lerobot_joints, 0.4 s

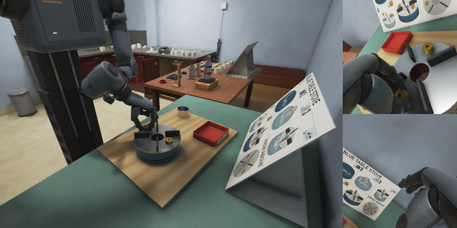R joints 111 35 -66 66 -103 90 -126, 599 68 557, 0 0 -100, 100 0 0, 96, tips 17 -13 122, 29 106 123, 6 107 125, -18 107 121. L joints 15 1 -57 92 -24 -111 104, 443 -4 87, 0 0 -100, -63 -78 0, 15, tips 17 -31 123, 25 -62 125, 6 -63 125, -14 -43 56. Torso joints 779. Camera 823 -386 424, -50 73 -47, 83 56 -1
{"right_j1.pos": 110.9, "right_j2.pos": 35.3, "right_j3.pos": -66.4, "right_j4.pos": 66.1, "right_j5.pos": -102.6, "right_j6.pos": 89.7, "right_j7.pos": -126.0, "right_grip.pos": 100, "right_thumb_x.pos": 16.8, "right_thumb_y.pos": -12.7, "right_thumb_z.pos": 121.9, "right_index_x.pos": 29.1, "right_index_y.pos": 105.9, "right_index_z.pos": 123.5, "right_middle_x.pos": 5.6, "right_middle_y.pos": 107.0, "right_middle_z.pos": 124.6, "right_ring_x.pos": -18.0, "right_ring_y.pos": 106.8, "right_ring_z.pos": 121.1, "left_j1.pos": 14.6, "left_j2.pos": 0.8, "left_j3.pos": -57.1, "left_j4.pos": 91.9, "left_j5.pos": -23.6, "left_j6.pos": -110.8, "left_j7.pos": 104.4, "left_grip.pos": 16, "left_thumb_x.pos": 16.7, "left_thumb_y.pos": -31.4, "left_thumb_z.pos": 123.2, "left_index_x.pos": 24.9, "left_index_y.pos": -62.5, "left_index_z.pos": 124.8, "left_middle_x.pos": 5.6, "left_middle_y.pos": -63.3, "left_middle_z.pos": 124.6, "left_ring_x.pos": -13.5, "left_ring_y.pos": -42.5, "left_ring_z.pos": 56.1, "t1.pos": 778.8}

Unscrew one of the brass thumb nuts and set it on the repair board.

{"right_j1.pos": 110.8, "right_j2.pos": 35.4, "right_j3.pos": -66.4, "right_j4.pos": 66.3, "right_j5.pos": -102.6, "right_j6.pos": 89.7, "right_j7.pos": -125.9, "right_grip.pos": 100, "right_thumb_x.pos": 16.8, "right_thumb_y.pos": -12.7, "right_thumb_z.pos": 121.9, "right_index_x.pos": 29.1, "right_index_y.pos": 105.9, "right_index_z.pos": 123.5, "right_middle_x.pos": 5.6, "right_middle_y.pos": 107.0, "right_middle_z.pos": 124.6, "right_ring_x.pos": -18.0, "right_ring_y.pos": 106.8, "right_ring_z.pos": 121.1, "left_j1.pos": 16.2, "left_j2.pos": -1.8, "left_j3.pos": -56.2, "left_j4.pos": 88.9, "left_j5.pos": -22.7, "left_j6.pos": -115.0, "left_j7.pos": 109.9, "left_grip.pos": 18, "left_thumb_x.pos": 16.6, "left_thumb_y.pos": -30.4, "left_thumb_z.pos": 123.2, "left_index_x.pos": 24.9, "left_index_y.pos": -63.5, "left_index_z.pos": 124.8, "left_middle_x.pos": 5.6, "left_middle_y.pos": -64.1, "left_middle_z.pos": 123.9, "left_ring_x.pos": -13.3, "left_ring_y.pos": -42.2, "left_ring_z.pos": 56.7, "t1.pos": 778.9}
